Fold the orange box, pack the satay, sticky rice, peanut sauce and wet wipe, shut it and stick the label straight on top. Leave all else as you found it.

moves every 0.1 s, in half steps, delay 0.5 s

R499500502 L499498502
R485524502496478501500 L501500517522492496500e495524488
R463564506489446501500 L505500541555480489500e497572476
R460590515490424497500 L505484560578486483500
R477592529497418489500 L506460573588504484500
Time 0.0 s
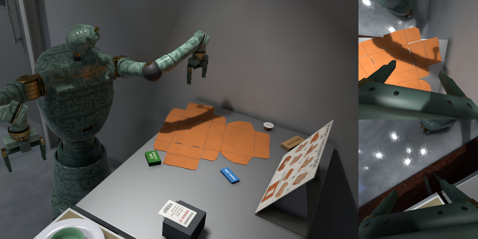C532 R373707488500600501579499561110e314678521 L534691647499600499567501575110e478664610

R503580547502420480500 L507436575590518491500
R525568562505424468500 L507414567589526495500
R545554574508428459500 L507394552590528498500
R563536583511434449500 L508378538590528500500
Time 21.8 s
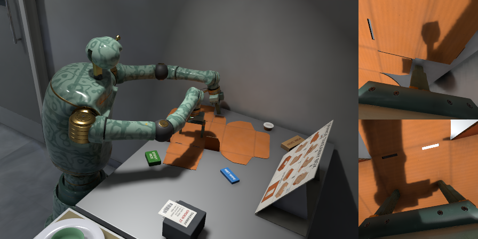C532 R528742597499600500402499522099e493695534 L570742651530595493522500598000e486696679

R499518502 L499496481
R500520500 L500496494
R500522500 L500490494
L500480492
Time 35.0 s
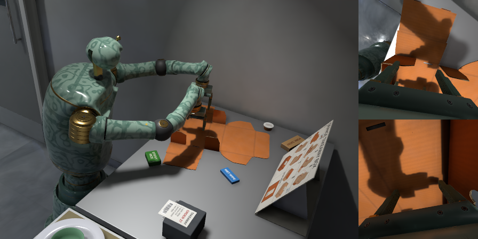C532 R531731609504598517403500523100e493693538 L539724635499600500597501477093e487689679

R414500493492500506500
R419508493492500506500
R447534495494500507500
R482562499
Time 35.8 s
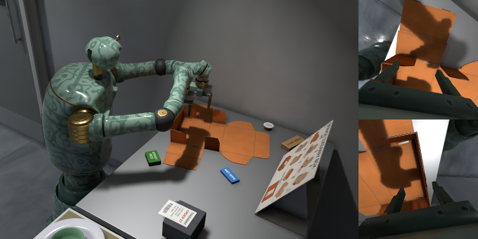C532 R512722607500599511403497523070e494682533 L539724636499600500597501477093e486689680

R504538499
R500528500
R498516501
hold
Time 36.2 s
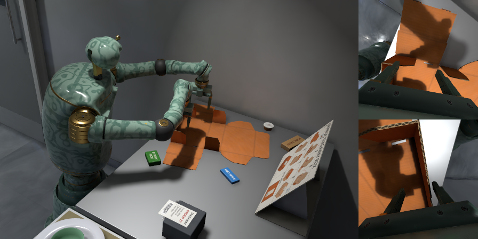C532 R515737606499599511403496523070e494696532 L539724635499600500597501477093e486689680

hold
R498516501501500504484 L501498502
L508480500499500496496
R496518501 L547478489498500491500e517500465
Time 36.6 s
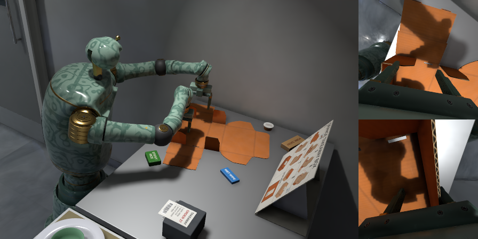C532 R515742606501599511403498523070e493699532 L539724636499600500597501477093e486689680

L587486476497500489500
R495520503 L607498469497500489500
R495522503 L607502471498500487500
R495524503500500506506 L584520477499500489500
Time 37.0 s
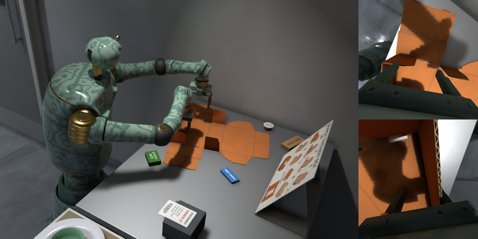C532 R516742606501599511403499523058e493699532 L541721635500600500597500477089e487688679

L558538486500500492500
R495526503 L533552495
L513556500
R495528503 L504558499
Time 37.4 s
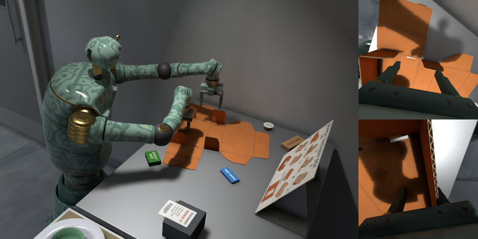C532 R516742606502599510403499523058e493699532 L562720629507600498597492477089e494688660

L504554501
R495530503 L504534501
L502514501
hold
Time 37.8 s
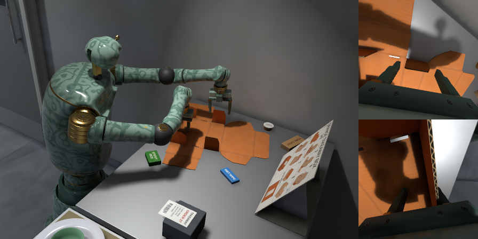C532 R516742606503599510403500523058e493699533 L567731628510600498597490478089e495691652

hold
hold
hold
L503502503
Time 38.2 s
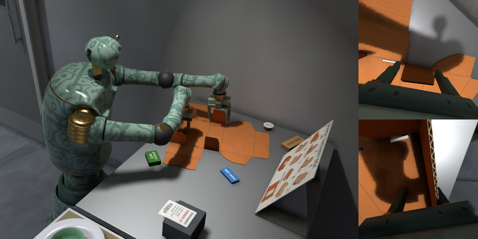C532 R516742606503599510403501523058e493699533 L567737628510599498597490478089e495695653

L505502504
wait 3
L494502500500502500500
L487502502499502498500
L486496504494500484500
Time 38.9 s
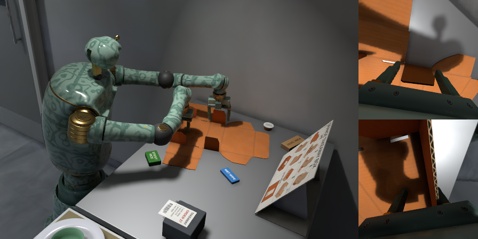C532 R516742606503599510403501523058e493699533 L567737628510599498597490478089e495695652

L488486505493500469500
L486486504490502462500
L484488504489502461500
L479488506489500466500
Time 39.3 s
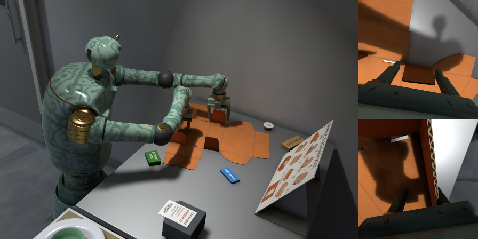C532 R516742606503599510403501523058e493699533 L566737628511599498597489477089e494697656

L474484509492500477500
L466478509499500502500
L457476510507500527500
L455476512510500545500
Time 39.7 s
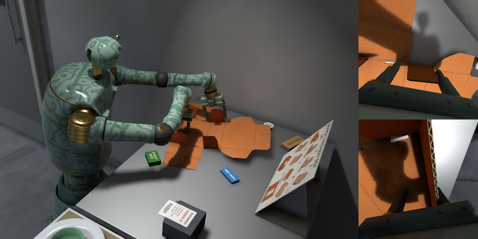C532 R516742606503599510403501523058e493699533 L563733629537593492590462478090e487705673

L454478514511500553500
L452480515512500558500
L449486516513500554500
L447498518510500538500
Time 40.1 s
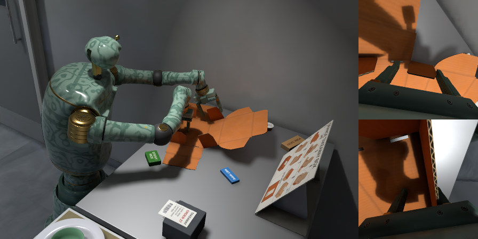C532 R516742606503599510403501523058e493699533 L556728630540591491589459479091e484704680

L449510516504500520500
L465518513500500506500
L488518507499500498500
L499520502498500493500
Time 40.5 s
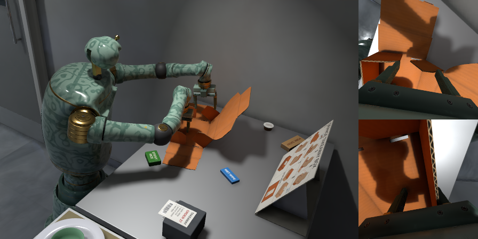C532 R516742606503599510403501523058e493699533 L544722633501600500597499476090e488690675

L501522502498500493500
hold
L501522502
hold
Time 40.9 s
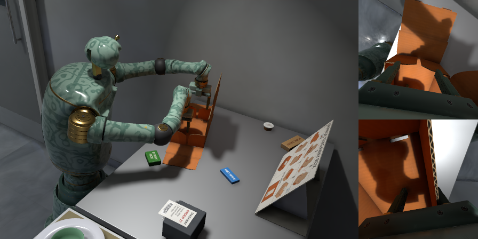C532 R516742606503599510403501523058e493699533 L538724635501600500597499476089e486689680

hold
R493510504
R492490506503500509512
R490468505
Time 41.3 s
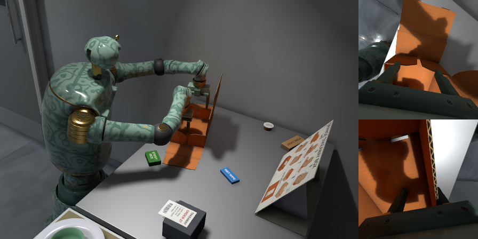C532 R516742606503599510403501523058e493699533 L537724635503600500597497476088e485690681

R495446503
R499428502
R501416502
R501410502
R500416494500504500500
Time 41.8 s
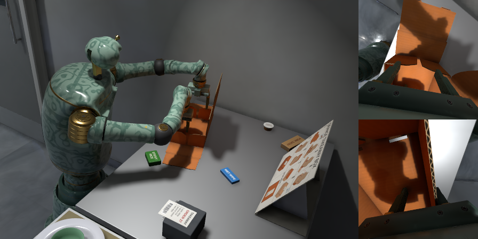C532 R515739607500599511403498523070e493697533 L538724635503600499597497476088e485690682

R497448455501530496500e505462449
R493484412504558493500
R491504389505570491500
R492506387505574491500
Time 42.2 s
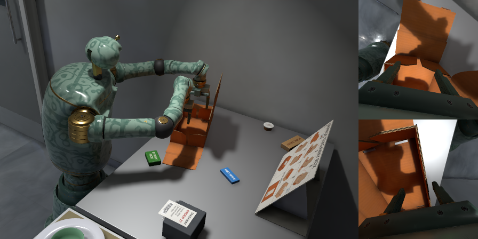C532 R514725607500599511403497523070e494684533 L538724635503600499597497476088e485690682

R491506389505574491500
R490508386504572493500e471476393
R492514387504570493500e465484400
R496524388504570493460e461492407
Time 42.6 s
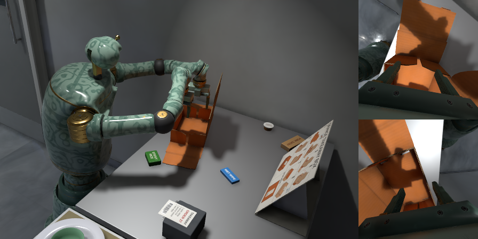C532 R513715591509599512416501555070e494677515 L538724635503600499597497476088e485690682

R499538391502564492460
R503554399502558492460
R505566406502552494468
R507572412502546494500
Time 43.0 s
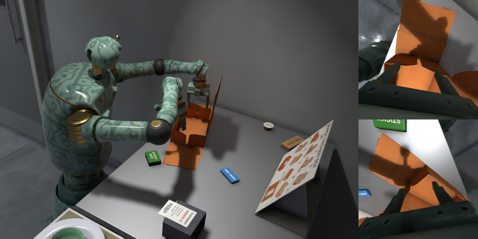C532 R511716570520598509450502587070e488672492 L538724635503600499597497476088e485690682

R509570421501540496500
R507566433501534496500
R503552461501520498500
R501536488
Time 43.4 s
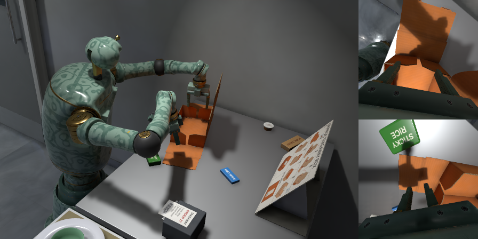C532 R511725548528596500494502600009e480675475 L538724635503600499597497476088e485690682

R502518501
hold
R501502502
R501502502500500500500
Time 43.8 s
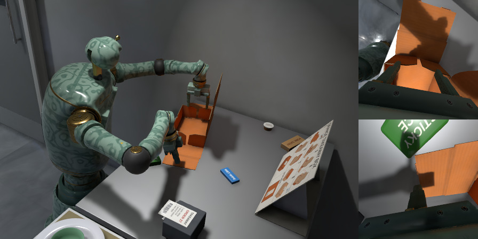C532 R512740532530595493523500597000e473683467 L538724635503600499597497476088e485690682

hold
R501504502
R501508502
R501512502
hold
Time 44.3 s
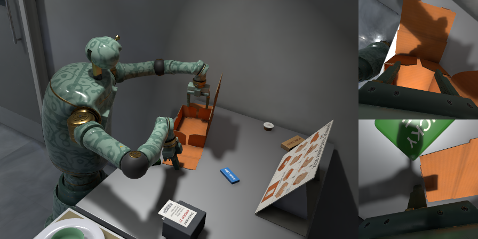C532 R512742531530595493523500597000e473684466 L538724635503600499597497476088e485690682

hold
R502510507
R504506514
R505504518 L499524502499500502500
R506500521
hold
R504498507 L501524502501498502500
R504490507
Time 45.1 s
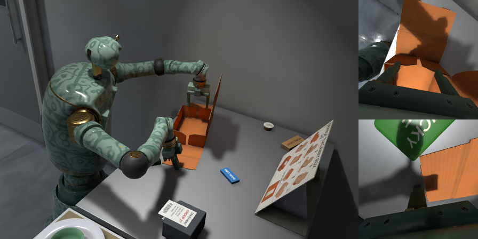C532 R512742531531595493523500597000e474684467 L538724635503600500597497476088e485690682

R503480509 L501524502499500502500
R505470512
R504466514
R506460521
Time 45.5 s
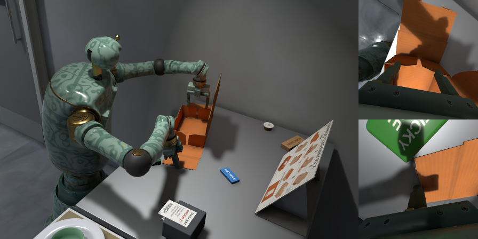C532 R512742534530595492523500597000e476684469 L537724635502600500597498476087e485690682

R508456529
R511456541
R513456548
R517440563e528464552
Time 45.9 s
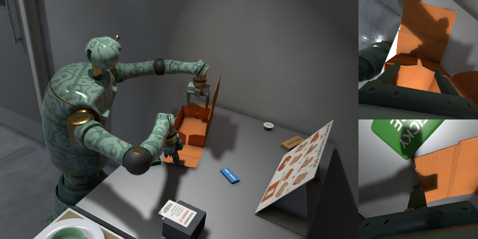C532 R513737534530595492523501597000e476680470 L537724635501600500597499477088e485690682

R520424575
R522424586
R524436588
R522454588
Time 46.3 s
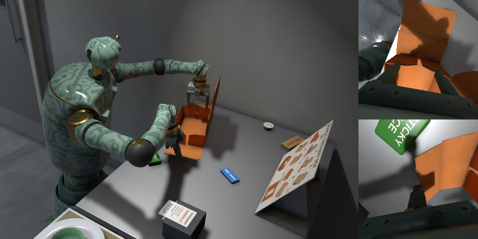C532 R514727541530595492523501597000e479673475 L537724635501600500597499477088e485690682

R518470578501500498540
R513486548501500498540
R508496517502500501540
R504500501502500501540
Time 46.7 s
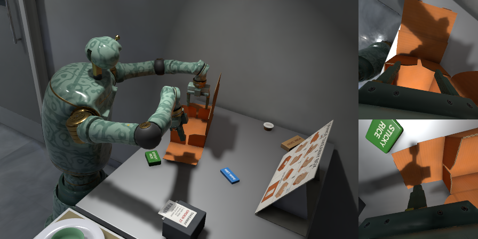C532 R518714555530595493523500597000e485662491 L537724635501600500597499477087e485690682

R502502501500500500540
R502502501500500500519
hold
hold
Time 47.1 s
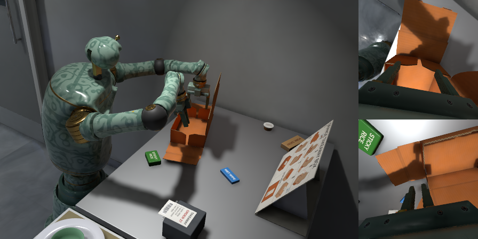C532 R521708568530595492523500597042e488659502 L537724635501600499597499477087e485690681

hold
hold
hold
hold
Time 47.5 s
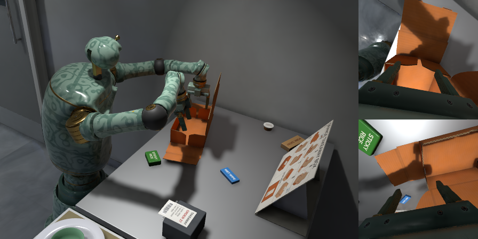C532 R521708568530595493523500597089e488659501 L537724635501600500597499477087e485690682

R505502504
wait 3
R492514462500500500460
R483526424500500500460e483526422
R478532406500500500460
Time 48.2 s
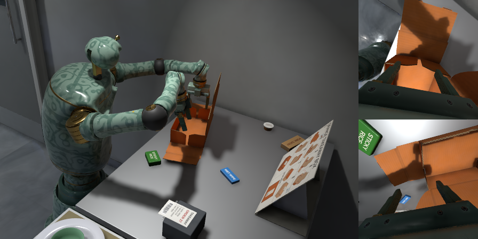C532 R521708568530595493523500597089e488659502 L537724635501600500597499477087e485690682

R479532410500500500460
R479532410498500501460
R479536410498500501486
R480556419
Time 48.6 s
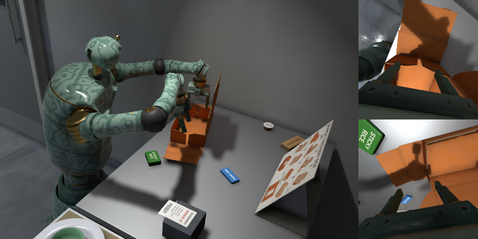C532 R519711560530595493523499597052e486661494 L537724635501600499597499477087e485690682

R484580435
R492598464
R500602487e499570489
R502576501
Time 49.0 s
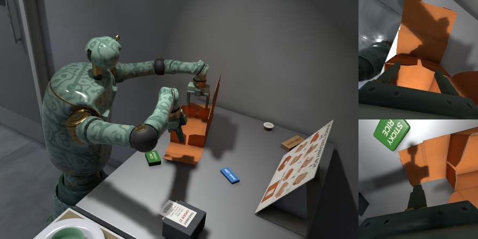C532 R513719539531595493523499597000e478668475 L537724635501600500597499477087e485690682

R501546502
R501520502
hold
hold
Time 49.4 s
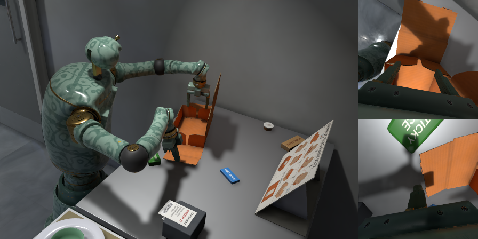C532 R512739532530595493523500597000e473681467 L537724635501600500597499477087e485690682

R507502511 L502524501
R513502520
R511500518
hold
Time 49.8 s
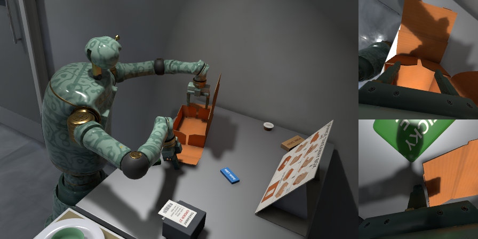C532 R512742532531595493523500597000e474685467 L537724635501600500597499477087e485690681

R505492504
R505480504
R505472506
R503466509
R506460516
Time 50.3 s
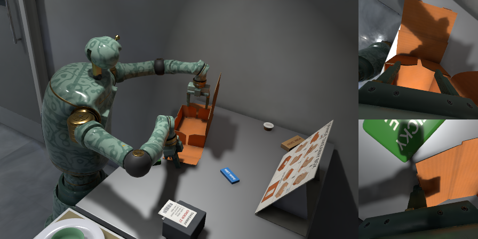C532 R513742534530595493523500597000e476685469 L537724635501600500597499477087e485690681

R508458523
R511458533
R512456543
R516440557
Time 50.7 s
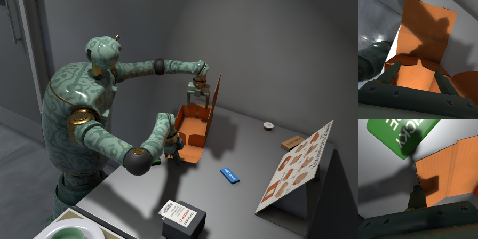C532 R513738535531595493523500597000e476681470 L537724635501600500597499477087e485690681

R519424568
R522424580
R522438586
R522456588e524470582
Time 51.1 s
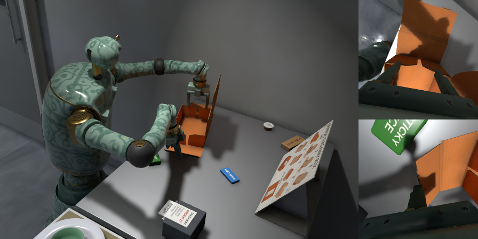C532 R515727542531595493523500597000e480674476 L537724635501600500597499477087e485690681

R520472579502500501540e520486573
R513488548502500501540
R508496517501500498540
R504500501501500498540
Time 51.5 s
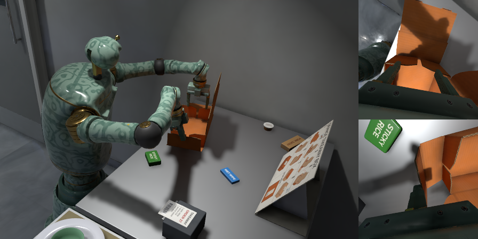C532 R519712558530595492523501597000e485662492 L537724635501600500597499477087e485689681

R502502501500500500540
R502502501500500500522
hold
hold
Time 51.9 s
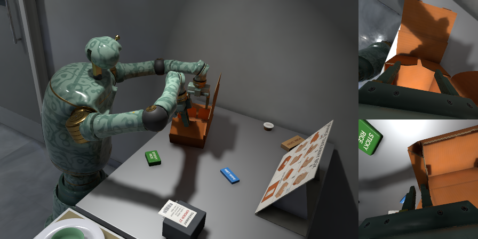C532 R521708569530595493524500597040e488659502 L537724635501600500597499477087e485690681

hold
hold
R510516522
R517532542
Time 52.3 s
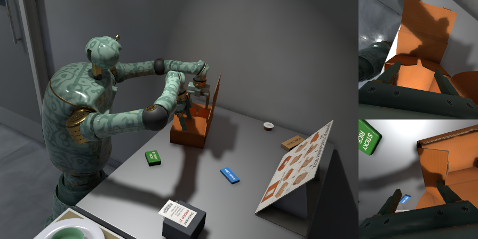C532 R521708568531595493524500597090e488659502 L537724635501600500597499477087e485690682

R519542549
R517544541499498498500
R514548531499498496500
R512550522499500496500
R508550507
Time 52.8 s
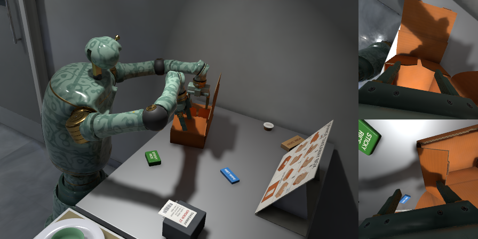C532 R522711573530595493524500597090e490661506 L537724635501600500597499477087e485690681

R506548495501500498500
R504546487499500496500
R503544482e504534480
R502540478499500498500
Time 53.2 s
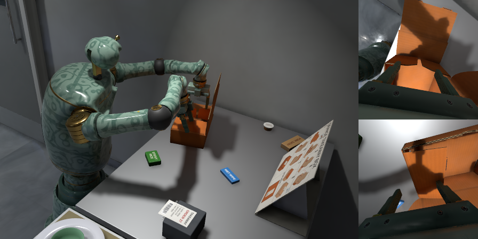C532 R525719579532594492523500597090e492667513 L537724635501600500597499477087e485690681

R502536478499500498500
R503532490
R505524504
R504514507
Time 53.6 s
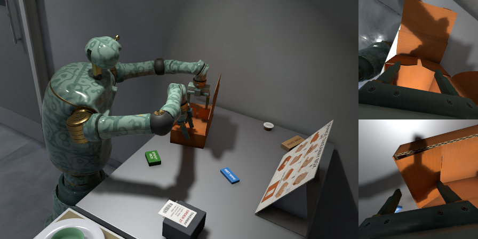C532 R525729578535593492523500597090e493674510 L537724635501600500597499477087e485690681

R503506503
hold
R502502501500500500460
R502502501500500500460
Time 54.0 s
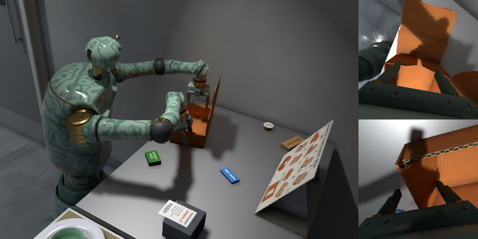C532 R526737575536593492523500597090e494678508 L537724635501600500597499477087e485690681

R501500498500500500460
R501500498500500500460
R502500501500500500460
hold
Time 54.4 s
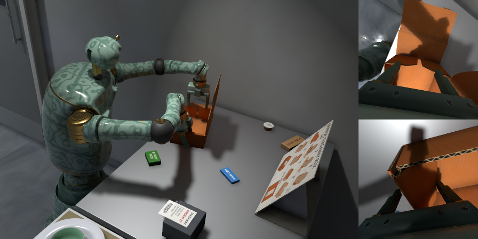C532 R526737575536593492523500597089e494678509 L537724635501600500597499477087e485689682

hold
hold
R503500503
hold
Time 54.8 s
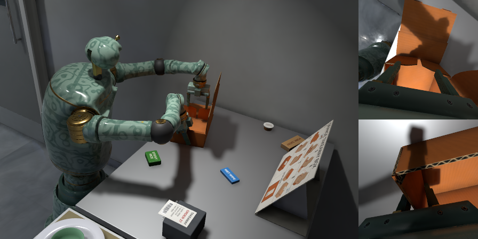C532 R526737575536593492523500597012e494678509 L537724635501600500597499477087e485690681

hold
hold
hold
R503500505502500501490
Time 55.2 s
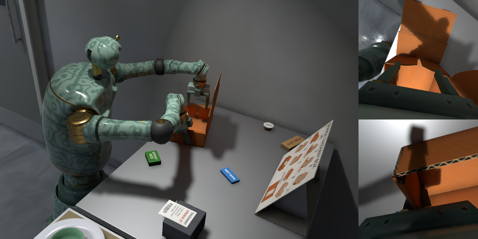C532 R526737575536593491523500597011e494678509 L537724635501600500597499477087e485690681

hold
R503500505
hold
hold
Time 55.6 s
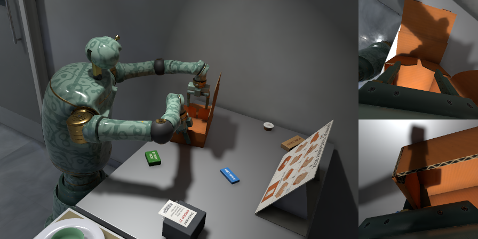C532 R526738575536593491523501597010e494678509 L537724635501600500597499477087e485690681

hold
hold
R503508505504498499505
R503518505
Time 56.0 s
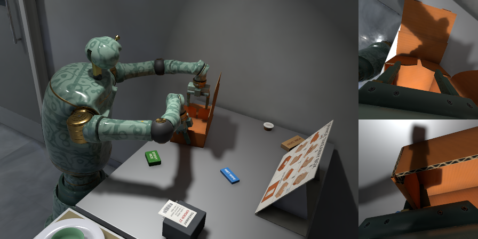C532 R526738575536593490524502597009e494678509 L537724635501600500597499477087e485690681

R503524505
R503524505
R503532505
R501536504
